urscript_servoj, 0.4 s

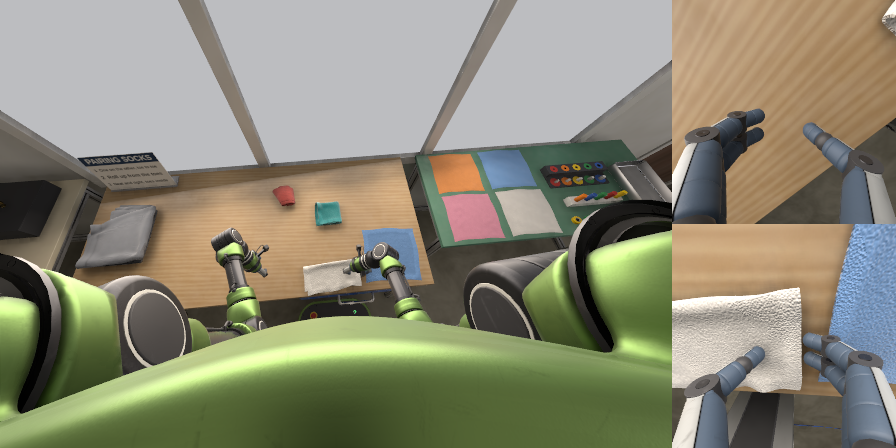R joints -5 -17 83 48 -73 73, 296 -112 823, -1 9 -100, 7 -99 -9, 42, tips 0 -30 146, 12 29 147, -12 29 147. L joints 21 -8 89 12 -112 13, 347 294 881, 13 0 -99, -81 -57 -11, 42, tips 0 30 145, 12 -29 147, -12 -30 147. Torso joints 839. Base. Head -5 66. Camera 91 -5 1821, 41 -4 -91, -9 -100 0
servoj([-0.0802, -0.3010, 1.4543, 0.8397, -1.2764, 1.2730]) # right
rq_move(170) # right
set_thumb([0.000, -0.030, 0.146]) # right
set_index([0.012, 0.029, 0.147]) # right
set_middle([-0.012, 0.029, 0.147]) # right
servoj([0.3721, -0.1445, 1.5489, 0.2104, -1.9600, 0.2352]) # left
rq_move(170) # left
set_thumb([0.000, 0.030, 0.145]) # left
set_index([0.012, -0.029, 0.147]) # left
set_middle([-0.012, -0.030, 0.147]) # left
set_torso([0.839])
set_base([0.000, 0.000, 0.0000])
set_head([-0.0874, 1.1504])

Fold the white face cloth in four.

servoj([-0.0825, -0.2978, 1.4412, 0.8392, -1.2680, 1.2573]) # right
set_middle([-0.012, 0.030, 0.147]) # right
set_thumb([0.000, 0.029, 0.146]) # left
set_index([0.012, -0.030, 0.147]) # left
set_base([0.000, 0.000, -0.0002])
set_head([-0.0863, 1.1502])
